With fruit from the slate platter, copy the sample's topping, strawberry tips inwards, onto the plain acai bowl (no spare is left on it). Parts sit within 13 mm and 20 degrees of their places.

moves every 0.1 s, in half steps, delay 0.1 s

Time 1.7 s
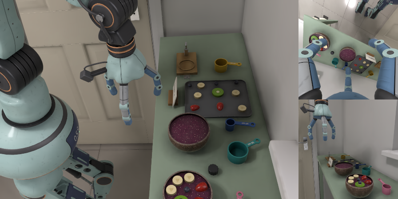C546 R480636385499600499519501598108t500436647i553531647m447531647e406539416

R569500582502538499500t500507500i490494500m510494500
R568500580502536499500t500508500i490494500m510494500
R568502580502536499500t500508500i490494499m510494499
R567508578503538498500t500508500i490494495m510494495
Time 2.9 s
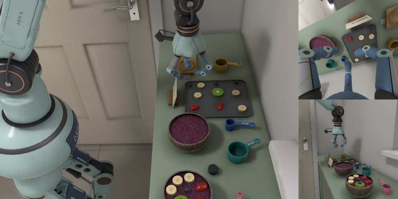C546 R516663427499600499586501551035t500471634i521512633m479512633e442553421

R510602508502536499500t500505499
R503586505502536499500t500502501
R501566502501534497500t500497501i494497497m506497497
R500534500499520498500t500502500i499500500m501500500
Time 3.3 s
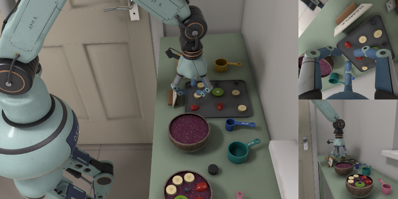C546 R517680428499600500596501529031t500475633i520512633m480512633e450560422

R500512500500508500500t500503499i501500500m499500500
hold
hold
R501522497500496500500
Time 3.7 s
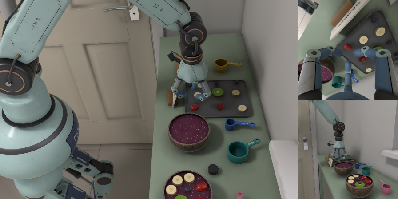C546 R517683428500600500597500523029t500477633i520511632m480511632e452562423

R501546494500494500500
R503558493500494500500
R503554493
R502540496
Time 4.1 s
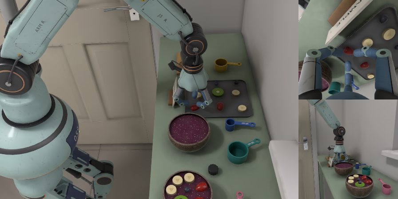C546 R518694427500600500596500526030t500477633i520511632m480511632e458567423

R500524500500498500500
R500510500
hold
hold
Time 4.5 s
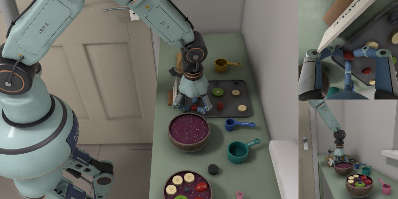C546 R518697427500600500596500527030t500477633i520511632m480511632e459569423

hold
R502502496t500501499i498499499m502499499
R507502493t500503498i496498498m504498498
R511504491t500501499i498500499m502500499
R511504491t500502499i497499499m503499499
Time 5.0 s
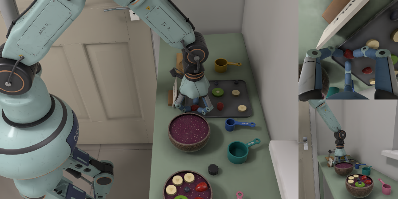C546 R519698426499600500596501527025t500479631i518510631m482510631e460570422

R511504491
R509506492t500500501i500500501m500500501
Ri499499500m501499500
Rt500500501
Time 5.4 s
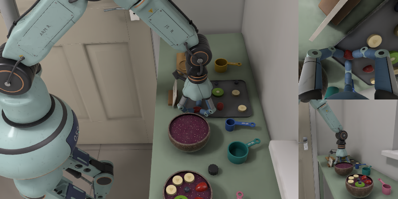C546 R520699424499600500596501527024t500479632i517510632m483510632e461571421

R502504499t500501500i498499500
Rt500502500m501499500
Rt500501500i499499500
hold
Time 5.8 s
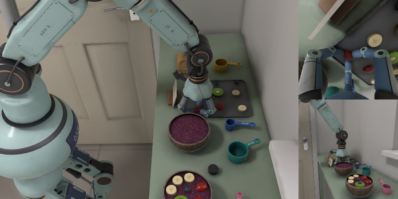C546 R521699424499600500596501527022t500480632i516510632m484509631e461571421

R500500500500500500500i500499500
hold
hold
Rt500501500
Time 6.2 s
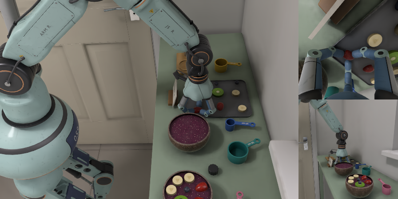C546 R521699424499600500596501527022t500480632i516510632m485509631e461571421

hold
Rt500501500
Rt500498500i501501500m499501500
Rt500496500i503502500m497502500
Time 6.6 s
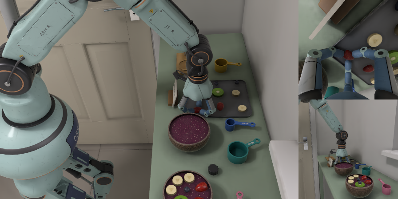C546 R521699424499600500596501527022t500480632i516510632m484509631e461571421

hold
Rt500498500i502501500m498501500
R498500501500504500500
R496500500501518497500
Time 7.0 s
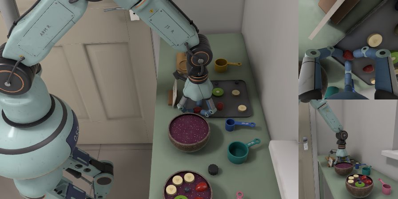C546 R521699424499600500597501526028t500477632i519511632m482510631e461571421

R494500501501526497500
R494502501500518500500
R497504502500506500500
hold
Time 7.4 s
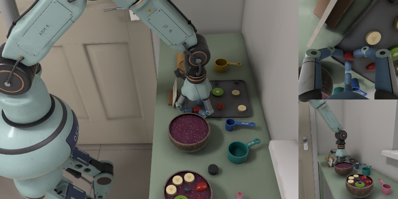C546 R520698424500600500599500514027t500478631i519511632m482510631e461570421

Rt500498501
hold
hold
Rt500498502
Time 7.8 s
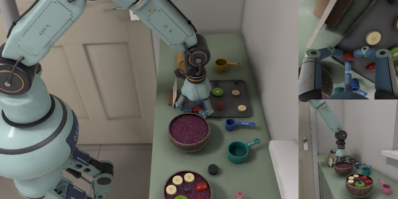C546 R520698424500600500599500514027t500477631i519511632m482510631e461570421

hold
Rt500504502i497498501m503498501
hold
Rt500504501i497498501
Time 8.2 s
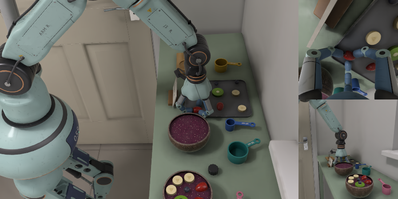C546 R519698424500600500599500514023t500480632i517510632m484509632e461570421

Rt500504500i496497500m504498500
Rt500504500i496497500m502499500
Rt500499500i499499500m501500500
Rt500501498i496498497m504498497
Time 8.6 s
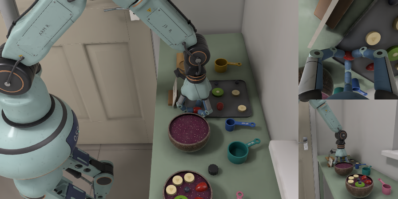C546 R520698424500600500599500514020t500482633i516509633m484508633e461570421

Rt500503497i494497495m507497495
hold
hold
Rt500503499
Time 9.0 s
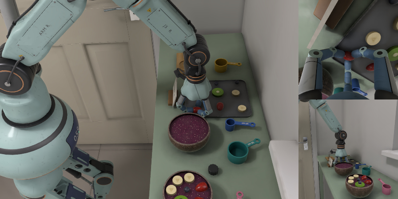C546 R519698424500600500599500514019t500482631i516509632m485508632e461570421

Ri494497497
hold
hold
hold
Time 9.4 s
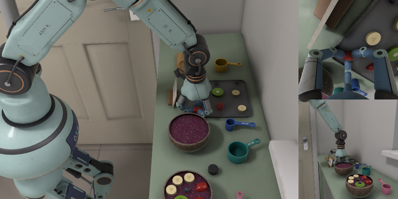C546 R519698424500600500599500514019t500482631i516509632m485508632e461570421

R502506499
hold
hold
hold
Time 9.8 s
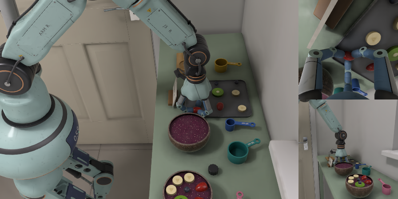C546 R520699424500600500599500514019t500482631i516508632m485508632e461570421

hold
R500502500
R500500500
R500492500
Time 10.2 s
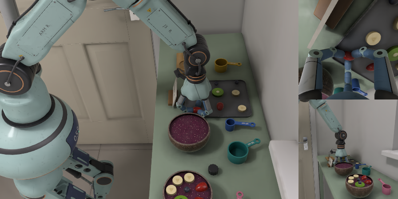C546 R519698424500600500599500514019t500482631i516509632m485508632e461570421

R500482500i493498496
R500470500
R499460498500502500500
R493440485507520503500
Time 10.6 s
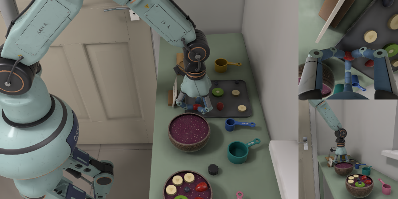C546 R519692424500600500599500513019t500482631i516509632m485508632e458567421

R484424470511540507500
R470432448515554509500
R460454431516562511500
R452476419516564514500
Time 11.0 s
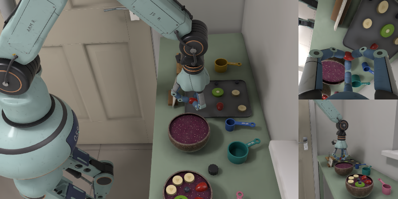C546 R514679414497599511597506477019t500482631i516509632m485508632e449559414

R451492417515564517500
R461500433513556518500
R471500450511548517500
R486502473506528510500
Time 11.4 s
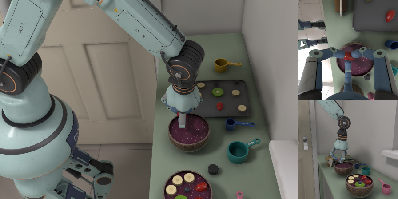C546 R505677400492597523577521440019t500482631i516509632m485508632e447558405

R496502493
hold
Rt500502500m507497496
R500504500498500501500
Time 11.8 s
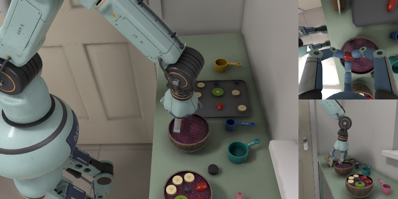C546 R504678399492597525574522437019t500482631i516509632m485508632e447558404

R497520502499506503500i492498496
R496534505499510503500
R498532504
R498522501
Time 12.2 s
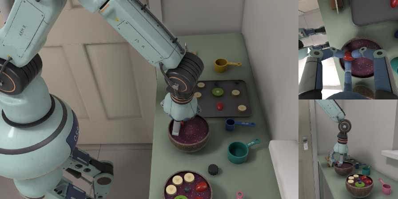C546 R504683400491597524571523434019t500482632i515509633m485508632e450560404

R500512500
hold
hold
Rt500501500i496499498m504499498
Rt500500501i499500500m501500500
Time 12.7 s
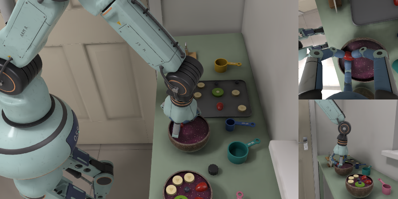C546 R503684400491597524571523434019t500482632i515509633m485508632e450561404

Rt500498500i502501500m498501500
Rt500496500i503502500m497502500
hold
Ri502501500
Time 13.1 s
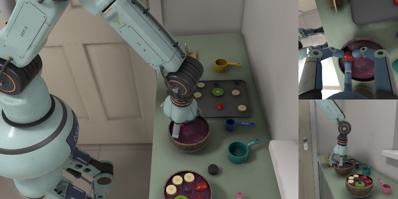C546 R504684400491597524571523434024t500479632i518510633m483509632e450561404

Rm497501501
hold
R502492503t500498501m497501501
R506476510
R523472530497502499500t500499500i501500500m499501500
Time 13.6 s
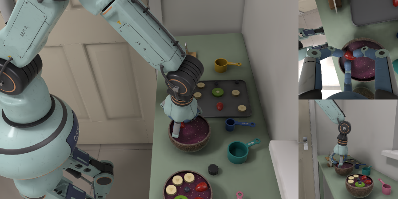C546 R504682401491597524571523434028t500477633i518511633m480510632e449560404

R547484558493502497500t500501500m500501500
R565496578491502496500t500501500
R571500585489502497500
R570498583489502497500
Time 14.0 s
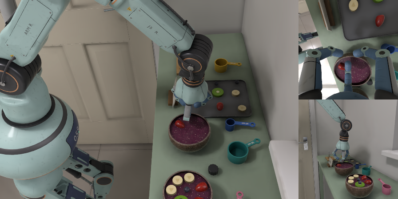C546 R517680415493598518570517431028t500478633i519511633m480511632e453563412

R569498582490502495500
R568498583491502494500
R568500583490502495500
R563512576490502495500
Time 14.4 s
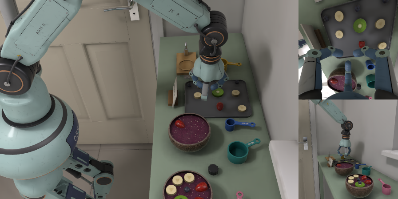C546 R532680433496599509570509429028t500478633i519511633m480511632e460570422

R555530567491502496500
R539546549491502496500
R519554523490502495500
R506544506492502495500
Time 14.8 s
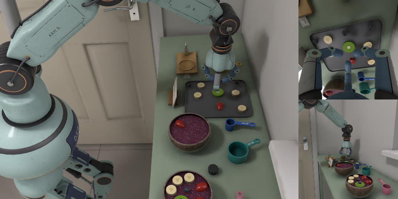C546 R540689443499600501569502428028t500478633i519511633m480511632e467580430

R499522498
R499506498
hold
hold
R499506498t500491500i508505500m493505500
